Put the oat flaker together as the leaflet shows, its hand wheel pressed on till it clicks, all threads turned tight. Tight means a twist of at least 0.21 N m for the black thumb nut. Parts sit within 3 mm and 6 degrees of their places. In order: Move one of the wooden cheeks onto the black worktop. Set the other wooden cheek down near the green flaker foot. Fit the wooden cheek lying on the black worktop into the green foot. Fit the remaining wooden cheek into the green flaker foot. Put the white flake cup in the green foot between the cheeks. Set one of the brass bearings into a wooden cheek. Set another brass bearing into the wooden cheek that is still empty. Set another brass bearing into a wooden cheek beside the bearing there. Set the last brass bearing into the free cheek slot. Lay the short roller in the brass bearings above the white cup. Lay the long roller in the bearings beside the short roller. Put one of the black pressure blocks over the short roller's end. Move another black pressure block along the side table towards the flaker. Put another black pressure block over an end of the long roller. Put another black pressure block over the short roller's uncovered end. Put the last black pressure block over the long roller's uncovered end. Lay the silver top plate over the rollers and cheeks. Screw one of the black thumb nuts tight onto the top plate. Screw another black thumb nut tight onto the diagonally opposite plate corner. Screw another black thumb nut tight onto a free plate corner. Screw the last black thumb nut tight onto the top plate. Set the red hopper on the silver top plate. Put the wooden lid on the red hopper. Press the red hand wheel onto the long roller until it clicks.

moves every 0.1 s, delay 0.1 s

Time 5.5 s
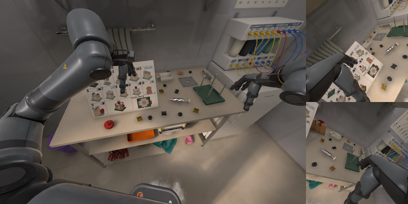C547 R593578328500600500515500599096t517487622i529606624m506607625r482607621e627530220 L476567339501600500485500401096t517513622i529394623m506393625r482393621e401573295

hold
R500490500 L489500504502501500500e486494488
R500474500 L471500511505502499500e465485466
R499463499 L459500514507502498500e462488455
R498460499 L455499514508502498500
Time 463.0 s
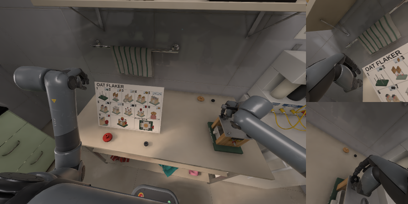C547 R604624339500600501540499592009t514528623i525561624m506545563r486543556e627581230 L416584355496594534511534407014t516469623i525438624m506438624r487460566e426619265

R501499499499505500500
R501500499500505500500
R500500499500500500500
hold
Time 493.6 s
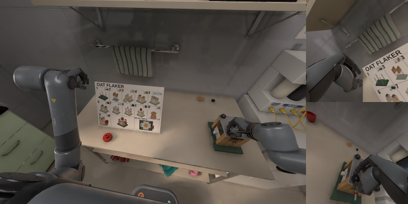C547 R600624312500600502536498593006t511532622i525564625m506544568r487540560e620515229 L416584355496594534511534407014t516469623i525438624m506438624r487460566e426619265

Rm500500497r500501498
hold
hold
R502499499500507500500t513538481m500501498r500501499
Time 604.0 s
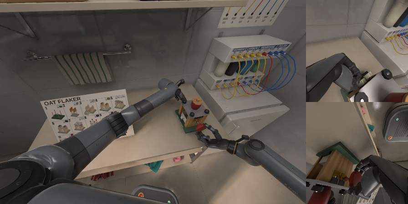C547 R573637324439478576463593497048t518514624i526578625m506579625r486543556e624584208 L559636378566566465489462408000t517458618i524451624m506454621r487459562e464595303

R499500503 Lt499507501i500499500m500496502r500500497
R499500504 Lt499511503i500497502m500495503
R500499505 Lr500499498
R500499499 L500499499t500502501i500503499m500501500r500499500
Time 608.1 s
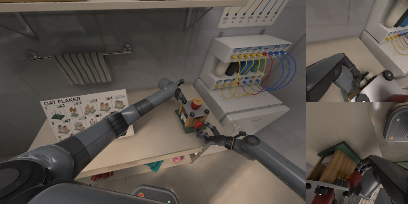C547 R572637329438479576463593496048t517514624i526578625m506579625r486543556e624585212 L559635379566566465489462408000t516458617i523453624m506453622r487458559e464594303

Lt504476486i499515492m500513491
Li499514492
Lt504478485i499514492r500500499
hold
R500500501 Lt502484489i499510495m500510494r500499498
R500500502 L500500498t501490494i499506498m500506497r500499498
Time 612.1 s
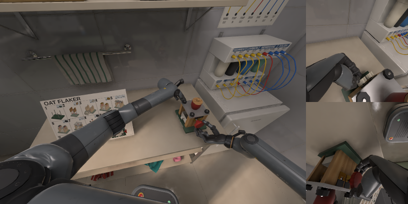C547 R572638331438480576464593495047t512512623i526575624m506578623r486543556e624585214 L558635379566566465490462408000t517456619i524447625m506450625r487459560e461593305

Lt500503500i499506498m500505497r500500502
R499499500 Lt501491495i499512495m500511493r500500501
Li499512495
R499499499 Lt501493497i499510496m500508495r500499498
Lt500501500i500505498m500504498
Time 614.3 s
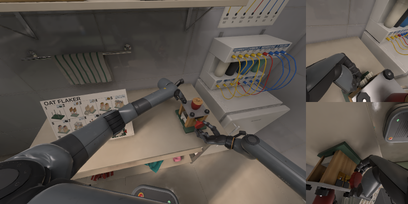C547 R572637330438480576464593495047t511513623i526575624m506578624r486543556e624585213 L558635378566566465490462408000t516460618i524450625m506451624r487459560e461593305

R499499503 Lm500516489r500499498
Lt503482490i499513493m500511492r500499497
Lt502489494i499508496m500508495
Lt501497498i500504499m500504498r500499498
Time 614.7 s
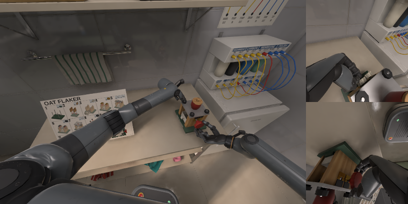C547 R572638330438480576464593495047t511513623i526574624m506578624r486543556e624585214 L558635378566566465489462408000t516456617i524451624m506453623r487458558e461593305

Rt506538491i499483496m500481495 Lt500502500i500502500m500502499r500499498
Rt502515499i500493499m500493499 Lt499505501i500498501m500498501r500501500
R499499502t500499500i500501500m500500501 Lt499512503i501489502m500489502r500502506
R499499502m500501500 Lt498517504i502483502m500483502
Rt500499500i500502500m500502500 Lt498518505i501484502m500484502r500501505
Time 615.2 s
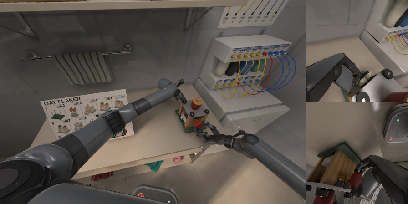C547 R572638330438480576464593495051t510510623i526575624m506579625r486543556e624585213 L558635378566566465490462408000t516459617i524444626m506446624r487459560e461593305

Rt500499500i500503500m500502500 Lt500518505i501492500m500491501r500501505
Rt501496500i500505500m500505500r500500501 Lt500519506i500498499m500497500r500501505
Rt504492500i501510500m500511500r500499505 Lt501519506i500501499
Rt506490500i501514500m500514500r500497506 Lt501519505i500501499r500500501
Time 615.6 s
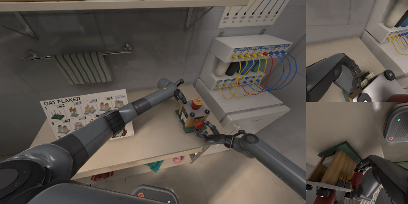C547 R572637330438480576464593495058t511507623i527579624m506584624r486543557e624586213 L558635379566566465490462408014t517464620i525433626m506434625r487460566e461593304

Rt505494500m500509500r500498507 Lt501518505m500501500
Rt503499500m500502500r500499505 Li500501499
R501499497i500501500m500498500r500500504 L505498493t501518504
R501499495 L505498495t500519504
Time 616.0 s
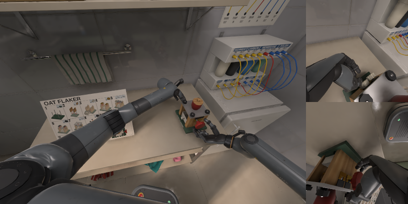C547 R572638330438480576464593495076t516500623i528592625m506594624r487540565e624586213 L557635379566567465490462408014t518464622i525434625m506435625r487460567e461593304

R505499478 L502492504t500520503m500500499
R510496460r500500501 L500483514t500520503i500501500
R510481461 L499469512t501517502
R505465476 L498461505t500509501
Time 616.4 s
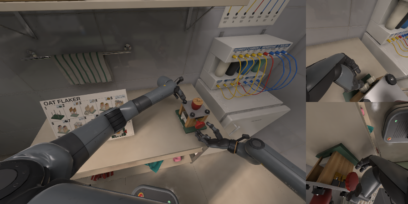C547 R575636320438480576464593495075t517501623i528592625m506593625r487540567e624579202 L557631383566566465489462408029t518481626i525435625m506435624r487460567e463588307

R501472490 L497458503t499493499
R498489499 L497461503t498487498
R499498503 L498474502
L500490500t500494498
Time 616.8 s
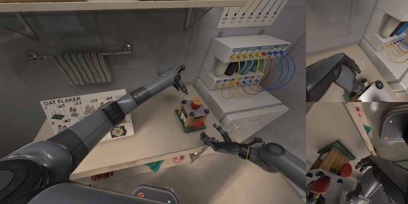C547 R576627316438480576464593495075t517501623i528592625m506593625r487540567e626573200 L557614384566566465489462408024t517476625i525435625m506435624r487460567e461584310

Lt500497499
L501499499
R500499499 L501500499
L501500500
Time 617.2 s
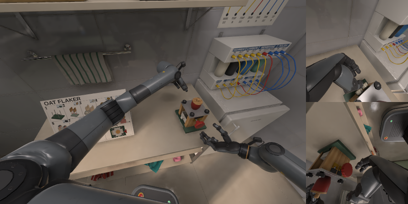C547 R575627316438479576464593495075t517501623i528592625m506593625r487540567e625574200 L557613384566566465489462408020t517472624i525435625m506435624r487460567e461584310

hold
R502501498t500505500i500497500m500498500 L498500500t500502500i500497500m500498500
R512500484t500507500i499494500m500495500 L481500503t500508500i501492500m500492500
R523500468t500507500m500495500 L460500506t500513500i501487500m500487500e469506500
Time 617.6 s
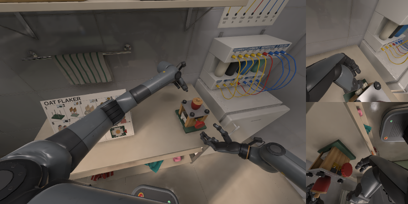C547 R578627313438480576464593495068t517505623i527589625m506590625r487540567e624573196 L554613384566566465489462408025t517474624i525432625m506432624r487460567e458585310

R528499458i500496500m500495500 L448500507t500517500i502484500m500484500e462507499
R528499458t500508500i500497500r500500499 L449499507t500513500i501487500m500488500
R519499473t500501500i500499500m500498500r500499500 L467500505m500493500
R508500491r500500501 L489500502
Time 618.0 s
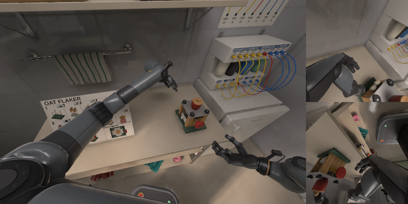C547 R589627299438480576464593495058t517511623i527584625m506586625r487540566e618570183 L536613388566566466490463408057t517490624i527416625m506417624r487460567e446587309

Rr500500501
hold
hold
hold
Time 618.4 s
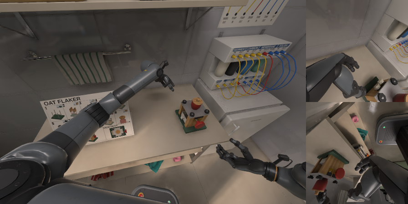C547 R589627298438480576464593495059t517509623i527585625m506585625r487540567e617570182 L534613387566566465489462408060t517491624i527415625m506415624r487460567e445587309

hold
hold
hold
hold
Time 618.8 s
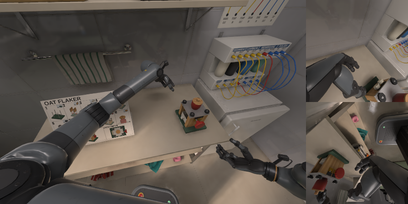C547 R589627298438479576464593495059t517509623i527585625m506585625r487540567e617570183 L535613388566566465489462408060t517491624i527415625m506415624r487460567e445587309

hold
hold
hold
hold
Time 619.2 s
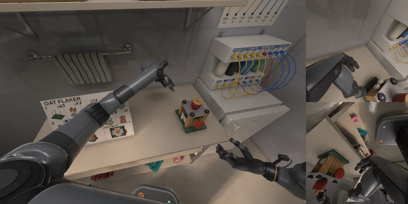C547 R589627298438479576464593495059t517509623i527585625m506585625r487540567e618570183 L535613388566566465489462408060t517491624i527415625m506415624r487460567e445587309

hold
hold
hold
hold
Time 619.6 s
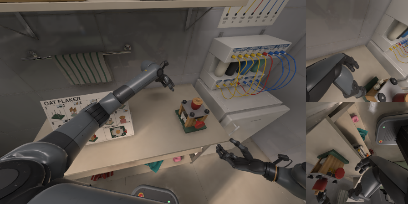C547 R589627298438479576464593495059t517509623i527585625m506585625r487540567e618570183 L535613388566566465489462408060t517491624i527415625m506415624r487460567e445587309

hold
hold
